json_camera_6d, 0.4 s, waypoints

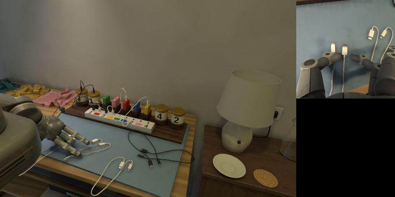R -388 203 896, 33 59 74, 81 23 -54, 22, tips 0 -23 158, 30 122 159, 0 22 160, -30 124 157. Base. Camera 627, 4 -89 -45
{"arm": {"position": [-0.388, 0.203, 0.896], "rotation": [0.489, -0.774, 0.403, 0.808, 0.227, -0.544], "gripper": 0.022, "thumb": [0.000, -0.023, 0.158], "index": [0.030, 0.122, 0.159], "middle": [0.000, 0.022, 0.160], "ring": [-0.030, 0.124, 0.157]}, "base": [0.000, 0.000, 0.000]}

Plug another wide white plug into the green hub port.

{"arm": {"position": [-0.388, 0.213, 0.902], "rotation": [0.488, -0.774, 0.403, 0.809, 0.228, -0.542], "gripper": 0.022, "thumb": [0.000, -0.023, 0.158], "index": [0.030, 0.126, 0.156], "middle": [0.000, 0.021, 0.161], "ring": [-0.030, 0.124, 0.157]}, "base": [0.000, 0.000, 0.000]}
